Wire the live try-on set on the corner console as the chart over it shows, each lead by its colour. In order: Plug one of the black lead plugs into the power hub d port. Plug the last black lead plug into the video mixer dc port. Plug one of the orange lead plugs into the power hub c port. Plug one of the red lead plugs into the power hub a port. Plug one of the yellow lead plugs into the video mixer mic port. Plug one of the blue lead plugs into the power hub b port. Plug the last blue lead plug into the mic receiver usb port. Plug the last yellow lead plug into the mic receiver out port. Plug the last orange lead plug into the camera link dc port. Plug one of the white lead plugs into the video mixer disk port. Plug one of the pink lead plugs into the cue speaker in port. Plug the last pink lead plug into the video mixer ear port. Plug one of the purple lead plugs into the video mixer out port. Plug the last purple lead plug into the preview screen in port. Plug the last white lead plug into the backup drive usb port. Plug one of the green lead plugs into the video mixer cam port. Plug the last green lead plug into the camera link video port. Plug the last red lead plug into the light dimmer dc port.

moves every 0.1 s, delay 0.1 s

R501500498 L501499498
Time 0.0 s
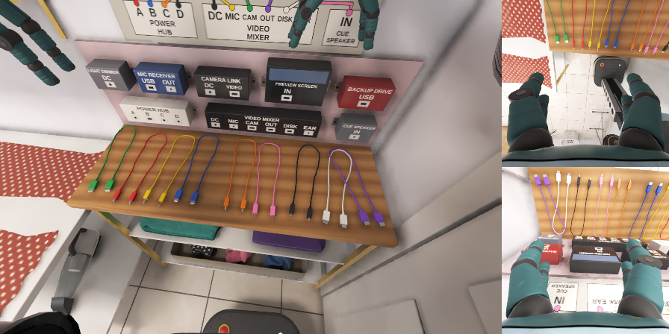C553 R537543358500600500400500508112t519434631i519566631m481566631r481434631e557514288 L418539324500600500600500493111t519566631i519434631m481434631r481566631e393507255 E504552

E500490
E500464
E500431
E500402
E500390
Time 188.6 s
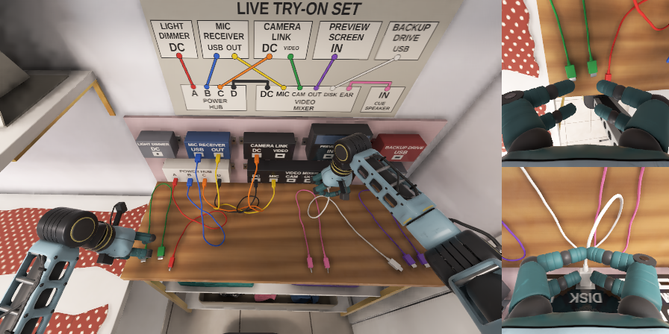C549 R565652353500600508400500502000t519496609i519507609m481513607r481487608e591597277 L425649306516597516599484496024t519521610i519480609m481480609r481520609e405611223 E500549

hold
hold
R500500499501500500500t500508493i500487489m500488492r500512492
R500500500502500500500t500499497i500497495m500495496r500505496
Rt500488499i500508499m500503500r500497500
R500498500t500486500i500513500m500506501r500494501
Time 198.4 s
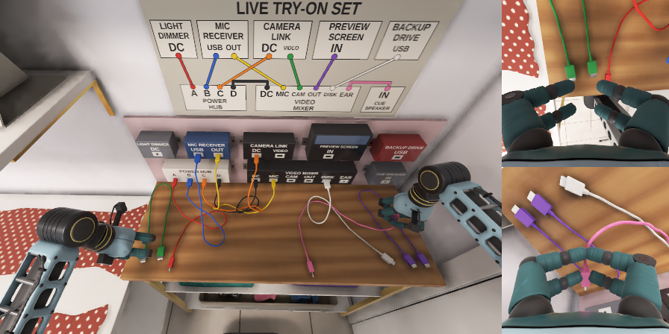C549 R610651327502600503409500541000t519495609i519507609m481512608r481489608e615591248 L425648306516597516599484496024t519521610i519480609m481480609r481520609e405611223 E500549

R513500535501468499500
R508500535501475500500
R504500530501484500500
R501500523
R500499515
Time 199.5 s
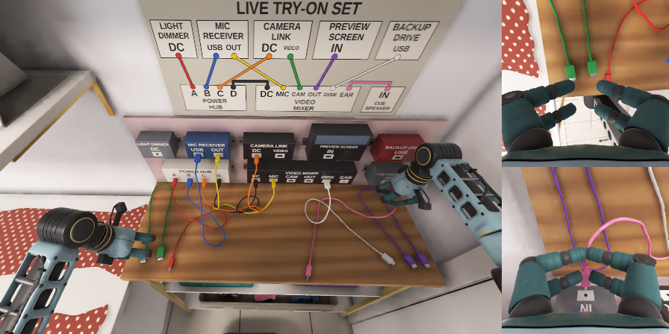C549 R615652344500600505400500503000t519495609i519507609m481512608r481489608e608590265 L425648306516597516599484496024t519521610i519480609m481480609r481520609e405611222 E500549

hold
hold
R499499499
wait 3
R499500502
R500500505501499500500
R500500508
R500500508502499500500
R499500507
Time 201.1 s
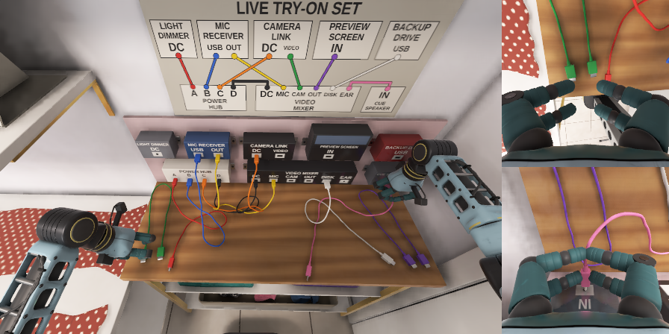C549 R615652348500600506400500502000t519495609i519507609m481512608r481489608e605590269 L425648306516597516599484496024t519521610i519480609m481480609r481520609e405611222 E500549

R499499502
hold
R499499501
hold
hold
hold
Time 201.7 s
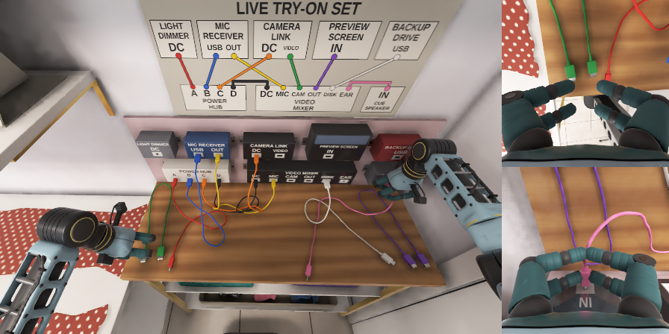C549 R615652349500600506400500502000t519495609i519507609m481512608r481489608e605590270 L425648306516597516599484496024t519521610i519480609m481480609r481520609e405611223 E500549

R499499503
R499499506
R499500508
R499500510
R499500510
R499500511
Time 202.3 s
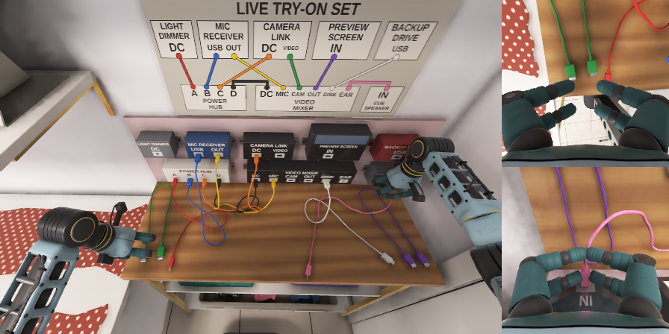C549 R615652352500600506400500502000t519495609i519507609m481512608r481489608e603590273 L425648306516597517599484496024t519521610i519480609m481480609r481520609e405611224 E500549

R499501510
hold
hold
hold
R499500503
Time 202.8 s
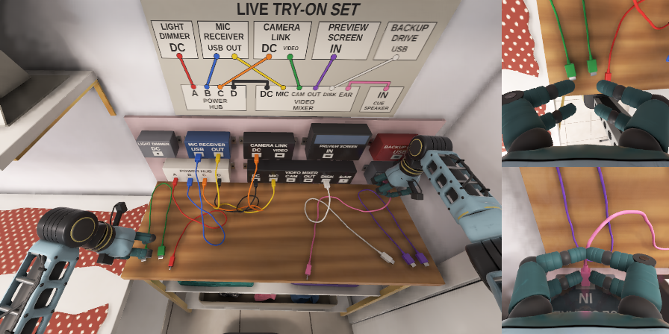C549 R615652353500600507400500502000t519495609i519507609m481511608r481489608e602589276 L425648306516597517599484496024t519521610i519480609m481480609r481520609e405611224 E500549

R499499500
R499499498
R499499497
hold
hold
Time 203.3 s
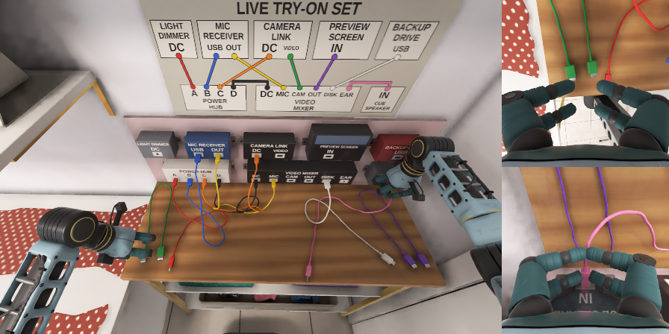C549 R615652352500600507400500502000t519495609i519507609m481511608r481489608e603589273 L425649306516597516599484496024t519521610i519480609m481480609r481520609e405611223 E500549

R498499498
hold
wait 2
Re496504501
Re490511501
Re483516502
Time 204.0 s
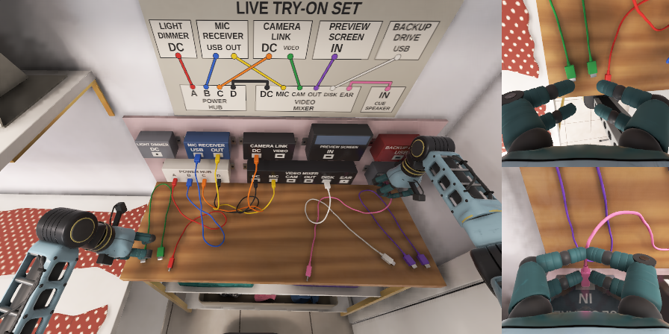C549 R615652351500600506400500502000t519495609i519507609m481511608r481489608e603590272 L425648305516597516599484496024t519521610i519480609m481480609r481520609e405611222 E500549

Re478519503
Re475519505
Re473518506
Re472515508
hold
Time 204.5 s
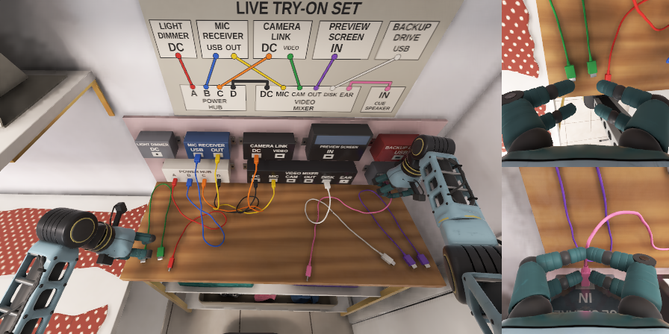C549 R615652351499600507400499502000t519495609i519507609m481512608r481489608e595597273 L425648305516597516599484496024t519521610i519480609m481480609r481520609e405611222 E500549

R499500497
hold
hold
hold
R499500499501500499500t500509493m500487490r500513490
R499500500502500500500t500503495i500492492m500492493r500508493
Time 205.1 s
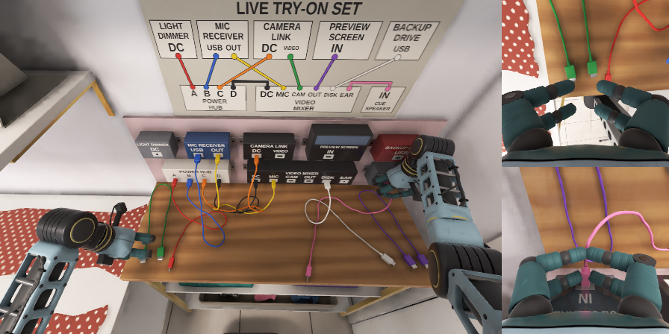C549 R615652351500600506400500502000t519495609i519507609m481511608r481489608e590599275 L425649305516597516599484496024t519521610i519480609m481480609r481520609e405611222 E500549

R499499500t500492499i500504498m500502499r500498499
R500498499t500486500i500512500m500508501r500492501
R500491497500500500500t500485501i500515501m500509501r500492501
R500484493499500499500t500491501i500511502r500492501
R499475478i500505501r500496501e503511486
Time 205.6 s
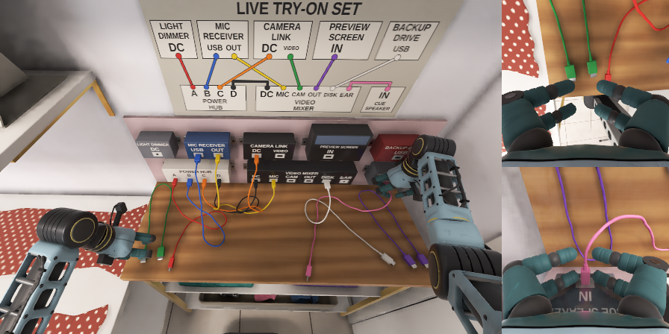C549 R615651351500600508400500502020t519481608i519518608m481518609r481482609e591599274 L425649305516597516599484496024t519521610i519480609m481480609r481520609e405611222 E500549

R499471462499502500500m500501500r500499500
R498476448502510501500
R497486441504519501500
R495495443506528502500
R493501448507534502500
